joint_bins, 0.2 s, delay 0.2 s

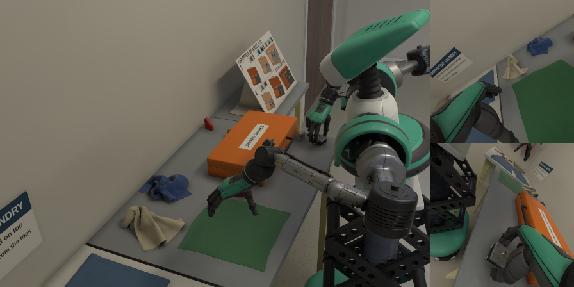R joints 93 140 -110 136 115 -57 -80, 195 -377 833, 1 0 -100, 53 85 0, 57, tips 15 11 125, 24 82 125, 6 82 125, -10 40 66, -22 39 60. L joints 50 103 -35 139 75 -60 48, 412 301 982, 0 0 -100, -100 2 0, 96, tips 15 12 123, 21 -106 124, 4 -106 125, -13 -107 122, -28 -104 102. Torso joints 218. Base. Camera 183 1346 1838, 21 -83 -51, -98 -21 -6

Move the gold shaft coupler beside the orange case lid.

127 133 143 133 135 118 133 151 128 128 128 128 128 128 128 128 128 128 128 128 128 128 128 128 128 128 128 128 128 128 255 128 128 128 128 128 128 128 128 128 128 128 128 128 128 128 128 128 128 128
